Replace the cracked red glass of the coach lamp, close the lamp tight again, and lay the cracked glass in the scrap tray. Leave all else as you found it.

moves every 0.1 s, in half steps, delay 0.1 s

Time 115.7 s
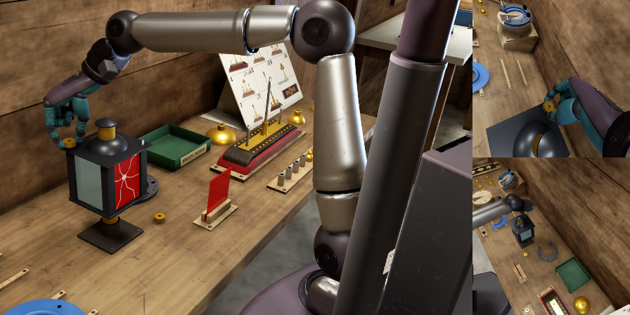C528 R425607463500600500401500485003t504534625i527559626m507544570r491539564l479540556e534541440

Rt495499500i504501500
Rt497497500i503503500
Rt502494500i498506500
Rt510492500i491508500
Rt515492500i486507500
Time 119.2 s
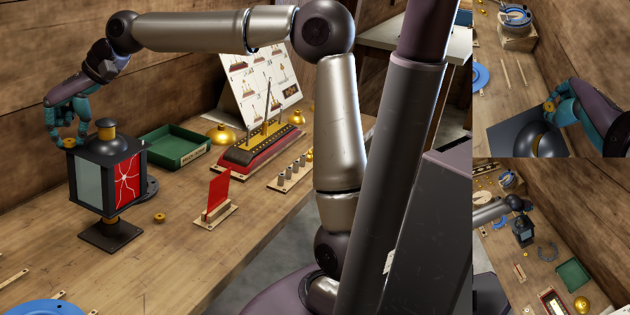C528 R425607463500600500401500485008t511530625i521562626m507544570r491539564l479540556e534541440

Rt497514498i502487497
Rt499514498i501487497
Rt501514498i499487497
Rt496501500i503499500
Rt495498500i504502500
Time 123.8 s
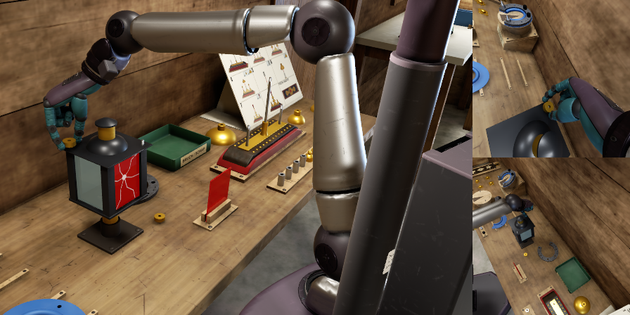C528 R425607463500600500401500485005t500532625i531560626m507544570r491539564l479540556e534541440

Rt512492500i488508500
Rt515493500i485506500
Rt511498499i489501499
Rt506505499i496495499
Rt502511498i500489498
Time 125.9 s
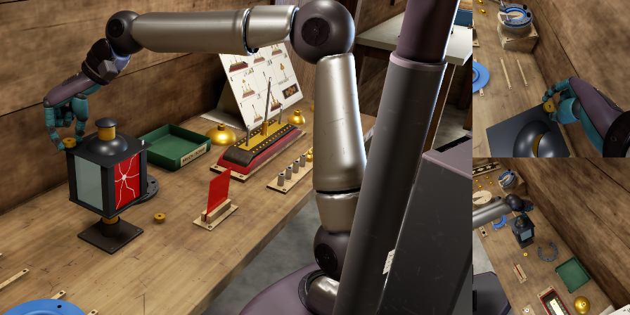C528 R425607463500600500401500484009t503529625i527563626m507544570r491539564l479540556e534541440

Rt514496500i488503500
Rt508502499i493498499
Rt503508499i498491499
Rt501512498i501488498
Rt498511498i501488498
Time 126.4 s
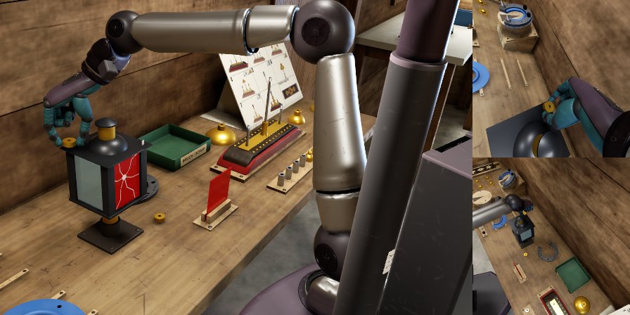C528 R425607463500600500401500484011t516528624i515564626m507544570r491539564l479540556e534541440

Ri502489497
Rt497511498i503489497
Rt497512498i504489497
Rt496513498i505489497
Rt496514497i505488496
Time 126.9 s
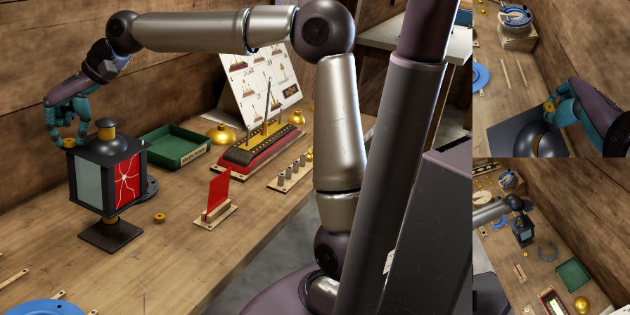C528 R425607463500600500401500485009t512529625i519562626m507544570r491539564l479540556e534541440

Rt497514497i504487496
Rt498514498i502487497
Rt500514498i500487497
Rt496503500i502497500
Rt496500500i504500500
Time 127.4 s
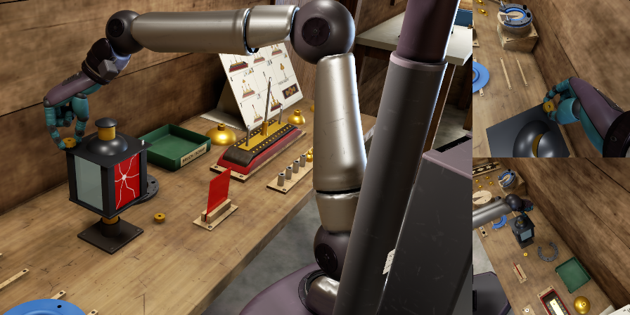C528 R425607463500600500401500485002t502534625i528558626m507544570r491539564l479540556e534541440

Rt496498500i504502500
Rt500496500i501504500
Rt506493500i494507500
Rt513492500i487508500
Rt515494500i486506500
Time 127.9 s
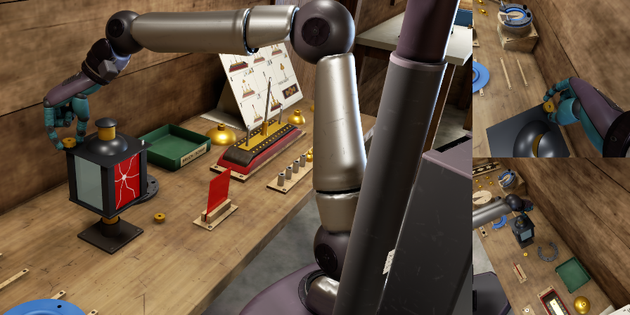C528 R425607463500600500401500484012t506528625i524565626m507544570r491539564l479540556e534541440

Rt511499499i491500499
Rt505506499i496493499
Rt501511498i500488498
Rt500512498i501488498
Rt498511498i502489497
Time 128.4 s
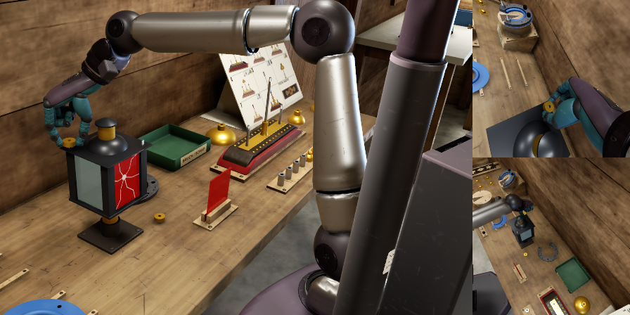C528 R425607462500600500401500484010t516529625i515563626m507544570r491539564l479540556e534541440

Rt498511498i503489497
Rt497511498i504489497
Rt496512497i505489497
Rt495513497i504488496
Rt496514498i504487497
Rt497514498i502487497
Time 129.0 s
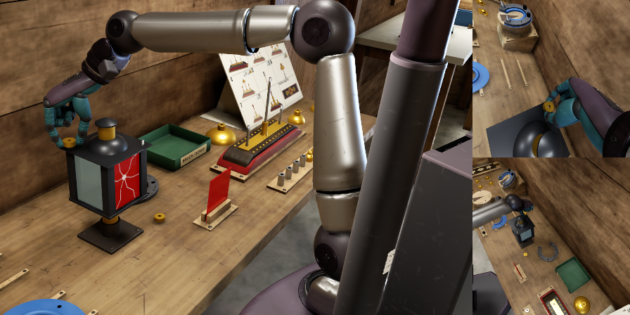C528 R425607463500600500401500485007t508530625i523561626m507544570r491539564l479540556e534541440

Rt499515498i501487497
Ri499487496
Rt496501500i503499500
Rt495498500i504502500
Rt497496500i502504500
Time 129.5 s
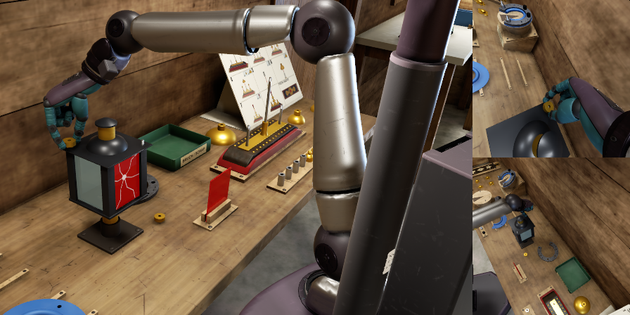C528 R425607463500600500401500485001t501534625i529558626m507544570r491539564l479540556e534541440

Rt504494500i497506500
Rt511492500i490508500
Rt516493500i486506500
Rt513497499i489502499
Rt507503499i494496499
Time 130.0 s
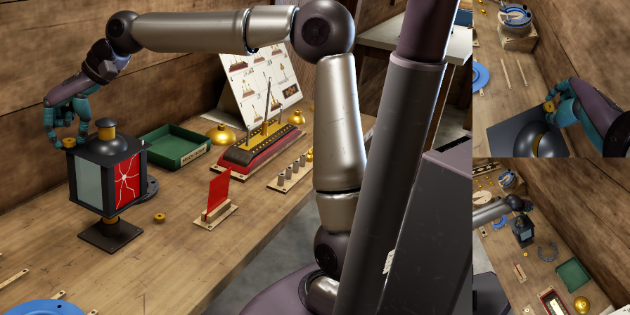C528 R425607463500600500401500484015t514525625i517567626m507544570r491539564l479540556e534541440

Rt502509498i499490498
Rt501512498i501488498
Rt498511498i502489498
Rt498511498
Rt497511498i503489497
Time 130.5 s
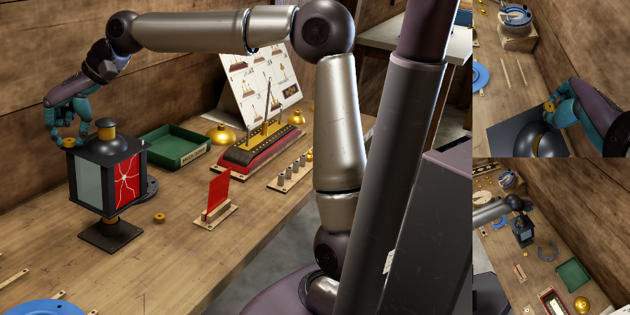C528 R425607463500600500401500484010t515529624i516563626m507544570r491539564l479540556e534541440

Rt496512498i504489497
Rt496513498i505488497
Rt496514498i505487497
Rt497514498
Rt498515498i501487497
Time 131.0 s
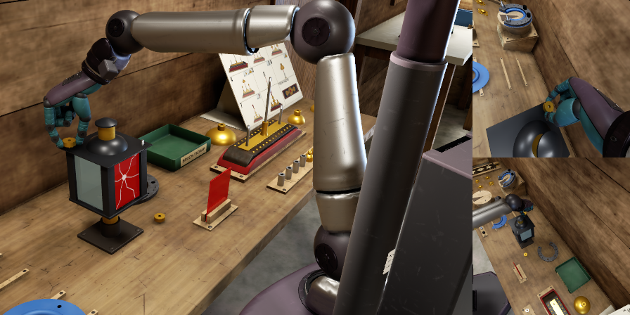C528 R425606463500600500401500485007t508531625i524561626m507544570r491539564l479540556e534541440

Ri499487497
Rt496502499i503498499
Rt496499499i505501499
Rt496498500
Rt501495500i500505500
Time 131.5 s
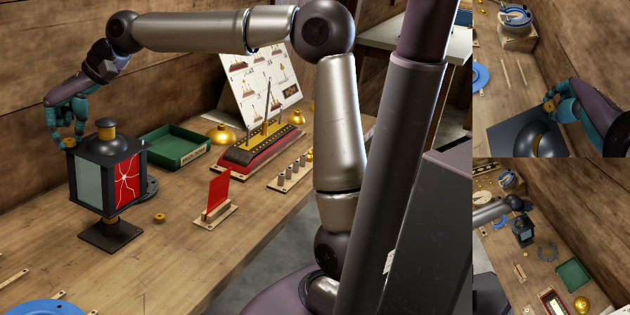C528 R425607463500600500401500485003t500534624i530559626m507544570r491539564l479540556e534541440

Rt508493500i492507500
Rt514492500i486508500
Rt514494500i486505500
Rt509500500i492499500
Rt505508499i498492499
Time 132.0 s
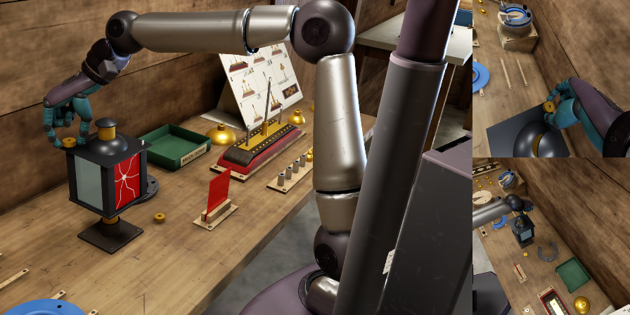C528 R425607463500600500401500484016t515525625i515567626m507544570r491539564l479540556e534541440

Rt502513498i501487498
Rt498512498i501488498
Ri502489497
Rt497511497i503489497
Rt497511497i504489497
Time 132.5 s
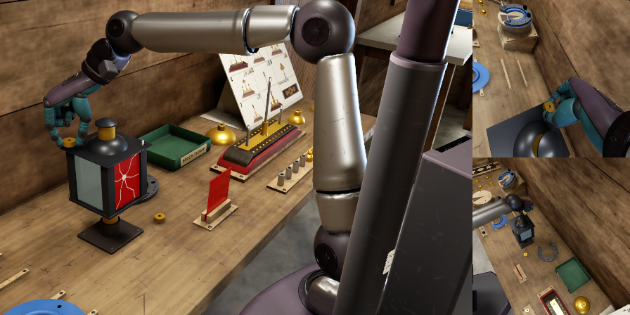C528 R425607462500600500401500484009t515529625i516563626m507544570r491539564l479540556e534541440

Rt496512497i504489497
Rt496513498i505488497
Rt496514498i504487497
Rt498515498i503487497
Rt500514498i500487497
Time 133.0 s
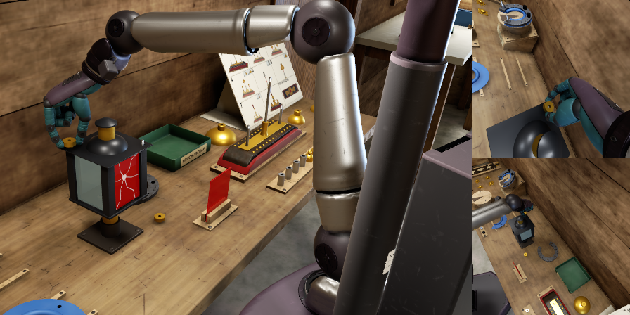C528 R425607463500600500401500485005t505532625i526560626m507544570r491539564l479540556e534541440

Rt496503499i502497499
Rt495500500i503500500
Rt495499500i504502500
Rt499497500i502503500
Rt506494500i496507500
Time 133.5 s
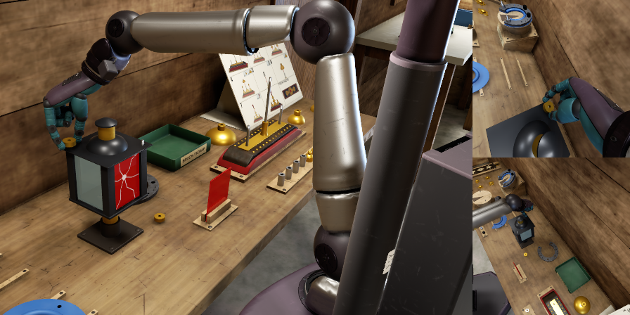C528 R425607463500600500401500485004t499533625i531560626m507544570r491539564l479540556e534541440

Rt512492500i488508500
Rt515493500i485506500
Rt511498499i489501499
Rt506504499i495494499
Rt502511498i500489498
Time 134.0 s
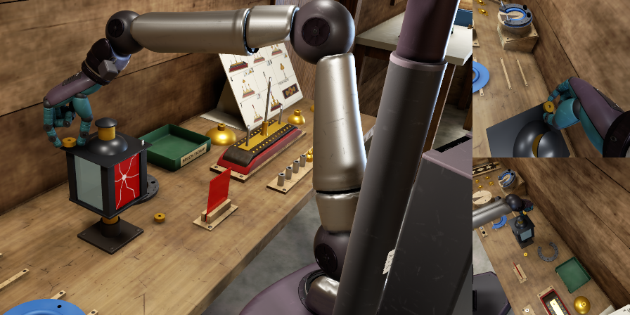C528 R425607463500600500401500484014t515526624i515566626m507544570r491539564l479540556e534541440

Rt501512498i502488498
Rt498511498i502489497
hold
Rt497511498i503489497
Rt496512498i504489497
Rt495513498i505488497
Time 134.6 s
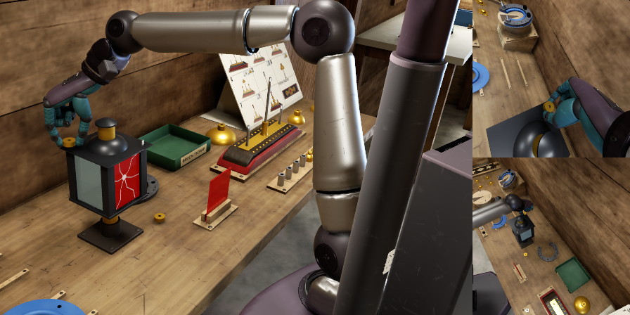C528 R425607463500600500401500485009t514529625i517563626m507544570r491539564l479540556e534541440

Rt496514498i505487497
Rt498514498i504487497
Rt499514498i501487497
Rt501514498i499487497
Rt496502499i503498499
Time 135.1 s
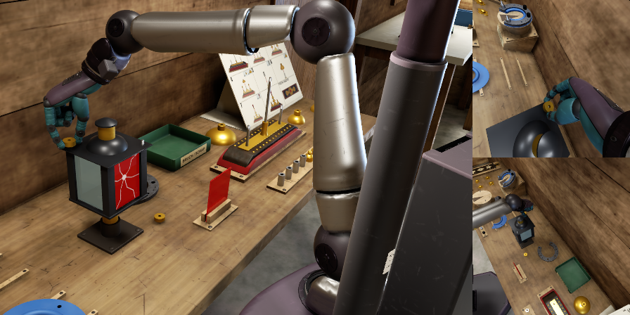C528 R425607463500600500401500485003t504534625i527559626m507544570r491539564l479540556e534541440

Rt495499499i505501499
Rt497497500i503503500
Rt502494500i498506500
Rt510492500i491508500
Rt515493500i486507500
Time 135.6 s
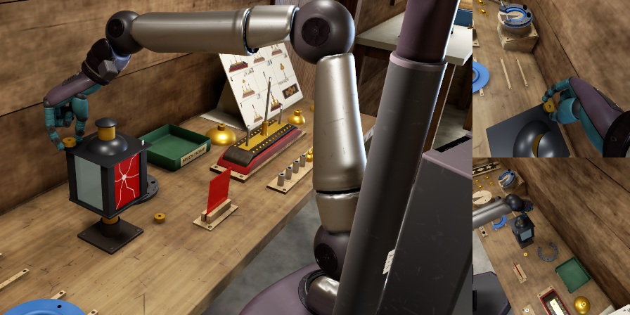C528 R425607463500600500401500484007t501531625i529562626m507544570r491539564l479540556e534541440

Rt514496500i488503500
Rt508502499i493497499
Rt503508499i498491499
Rt501512498i501488498
Rt498511498i502488498
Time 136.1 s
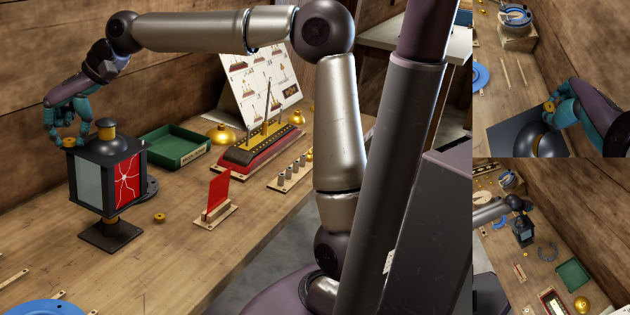C528 R425607463500600500401500484011t516528624i515564626m507544570r491539564l479540556e534541440

hold
Rt497511498i503489497
Rt497512498i504489497
Rt495513497i504488496
Rt496514497i504488496
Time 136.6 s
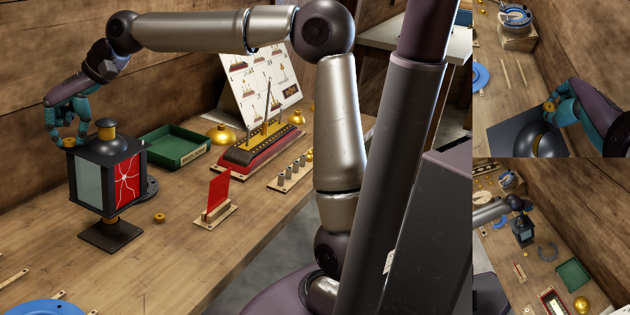C528 R425607463500600500401500485008t510529625i521562626m507544570r491539564l479540556e534541440

Rt496514498i503487497
Rt498515498i502487497
Ri500487497
Rt497503500i503497500
Rt496500500i504500500
